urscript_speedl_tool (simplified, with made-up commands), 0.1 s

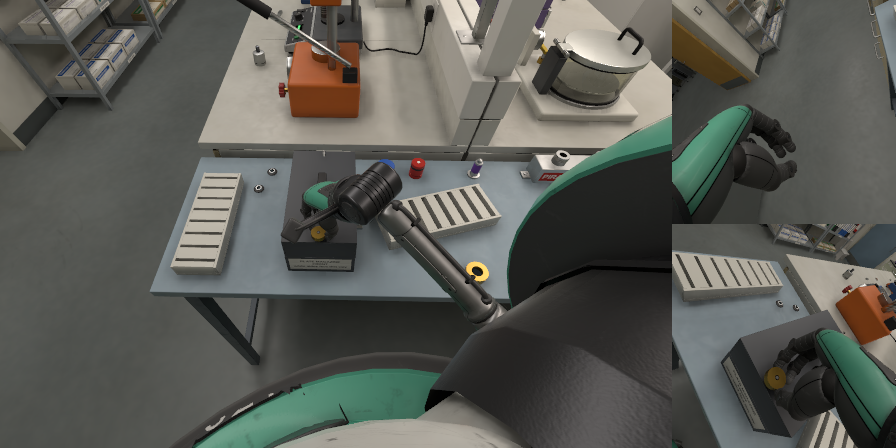R -26 494 336, 0 100 -1, -53 1 85, 13, tips 10 33 123, 25 67 126, 5 55 122, -10 43 56, -22 41 51. L -551 352 39, -2 100 0, 48 1 -88, 9, tips 14 -35 124, 23 -59 126, 6 -59 125, -10 -41 66, -21 -40 59. Base. Head -29 54. Camera 630, 0 81 58, 100 0 0

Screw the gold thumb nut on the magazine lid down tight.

right: speedl(in_tool([0.000, 0.000, 0.000, 0.01, -0.01, -0.35]), a=5)
right: rq_move(206)
right: set_thumb([-0.002, -0.012, 0.000])
right: set_index([0.001, 0.012, 0.001])
right: set_middle([-0.001, 0.014, 0.001])
right: set_ring([0.000, 0.000, 0.000])
right: set_little([0.000, 0.000, 0.000])
left: speedl(in_tool([0.000, 0.000, 0.000, 0.00, 0.00, 0.00]), a=5)
left: rq_move(233)
left: set_thumb([0.000, 0.000, 0.000])
left: set_index([0.000, 0.000, 0.000])
left: set_middle([0.000, 0.000, 0.000])
left: set_ring([0.000, 0.000, 0.000])
left: set_little([0.000, 0.000, 0.000])
set_base([0.000, 0.000, 0.00])
set_head([0.00, 0.00])
